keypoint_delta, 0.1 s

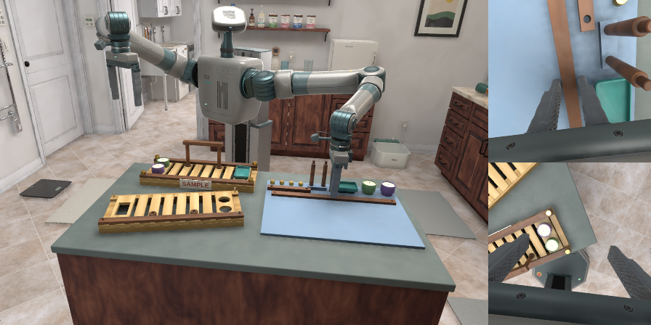R -421 318 1269, 0 100 0, -78 0 63, 128. L 330 596 1108, 0 100 0, 12 0 99, 28. Base. Camera 636, 1 40 91, 100 -2 0

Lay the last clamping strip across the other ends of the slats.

R500500500501500500501500500 L500512500500501499500501499 B500500500
